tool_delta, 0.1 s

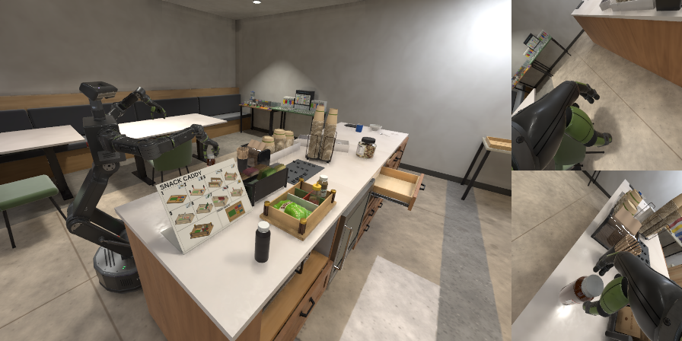R -277 525 1323, 0 100 0, 65 0 76, 61, tips 15 9 124, 23 85 126, 6 85 125, -10 40 66, -22 39 59. L -790 387 1783, -1 100 1, -81 0 -59, 71, tips 15 -4 125, 24 -90 125, 7 -90 125, -10 -41 66, -22 -39 59. Base. Camera 888, 2 43 90, 100 -4 0

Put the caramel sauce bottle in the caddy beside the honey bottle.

R500500500500500500491t500504500i500497500m500496500r500500500l500500500 L500500500500500500499t500500500i500499500m500500500r500500500l500500500
